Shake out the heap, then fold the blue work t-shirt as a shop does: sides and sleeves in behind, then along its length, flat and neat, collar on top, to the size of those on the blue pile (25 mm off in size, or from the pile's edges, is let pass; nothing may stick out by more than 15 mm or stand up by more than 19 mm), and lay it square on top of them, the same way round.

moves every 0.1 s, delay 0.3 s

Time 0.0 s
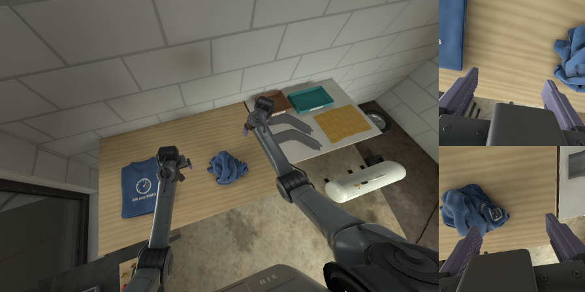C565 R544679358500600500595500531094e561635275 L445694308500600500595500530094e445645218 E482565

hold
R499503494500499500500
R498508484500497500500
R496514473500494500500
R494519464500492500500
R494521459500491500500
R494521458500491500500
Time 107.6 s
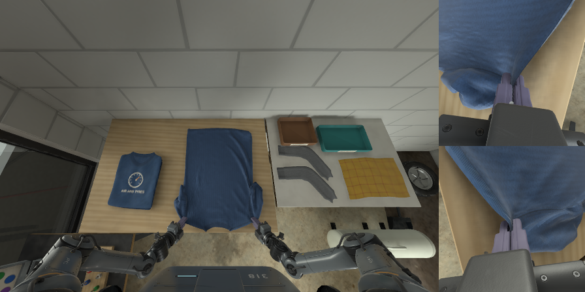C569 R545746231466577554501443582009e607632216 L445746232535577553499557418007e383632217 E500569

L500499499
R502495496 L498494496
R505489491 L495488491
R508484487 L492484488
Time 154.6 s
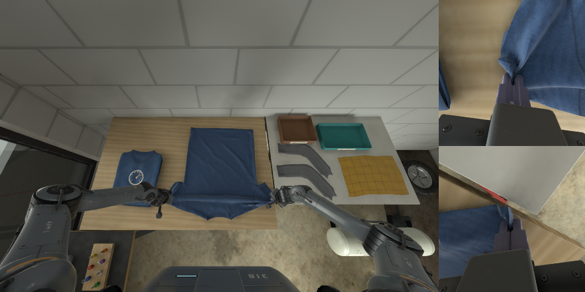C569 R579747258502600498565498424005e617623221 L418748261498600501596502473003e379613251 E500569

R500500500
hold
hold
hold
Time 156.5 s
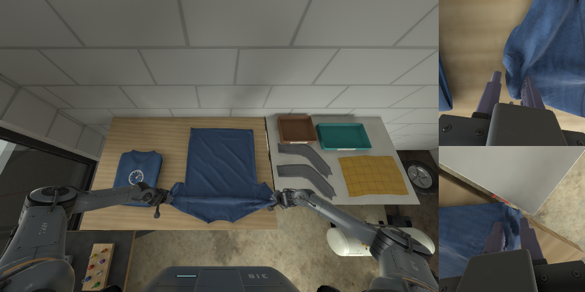C569 R581745257501600500566500425039e619620219 L416745261500600501596501473040e376611251 E500569

R492480494500487501500 L508480497500494499500e493490500
R484486492500484501500 L515485493499493499500
R478488493500483500500 L521487490499492500500
R472489492500483500500 L526489488500492500500
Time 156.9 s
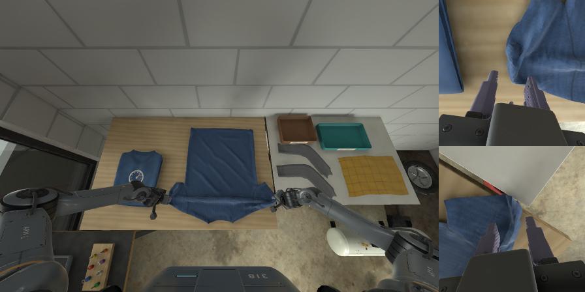C569 R580733256500600500571500430040e625614218 L417734260500600501597500476040e370604249 E500569

R469491491500484500500e493506508 L529491486500492500500
R467493490500484500500 L531493486500492500500
R467495491500483500500 L532495487500493500500
R468498490500485500500 L530497487499495500500
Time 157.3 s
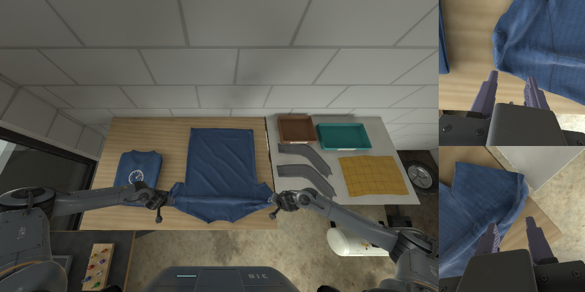C569 R569728253500600500587500450040e624615220 L427728256500600500599500488040e372605250 E500569

R469500491500487500500 L528500488499496500500e517515508
R470503491500489500500 L528503490500497500500e519515508
R470506491500490500500 L529506490e521517506
R468510490500491500500 L529510489e523519505
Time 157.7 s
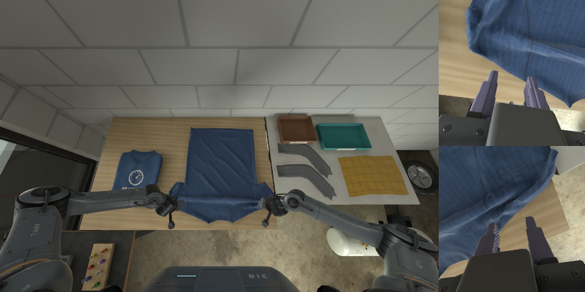C569 R555726249500600501596500472040e618621222 L440726250500600500600500498040e378612252 E500569

R468513490500491500500 L528513491e525519504
R470514491500492500500 L527514491
R473514492500493500500 L525514493
R479512493500494500500 L519512494
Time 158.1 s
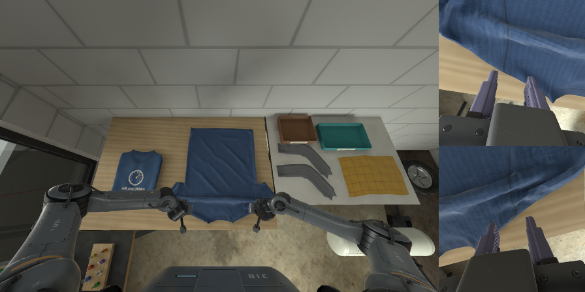C569 R541729245500600501599500487040e609628225 L453729245500600500600500499040e389620254 E500569

R485508495500496500500 L513508496
R492504498500498500500 L507504498
hold
hold
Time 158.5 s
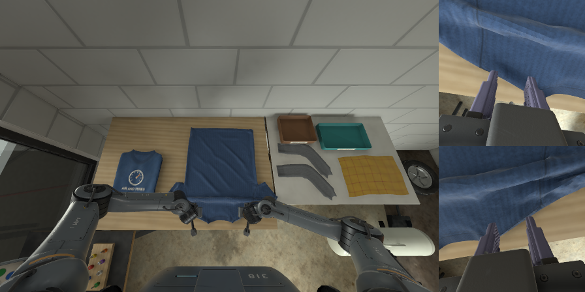C569 R530735241500600500600500498040e602634226 L463735242500600500600500499040e397626254 E500569

hold
R501505500e499500504 L500506500
R502511500 L499511500
R503516500 L499516500
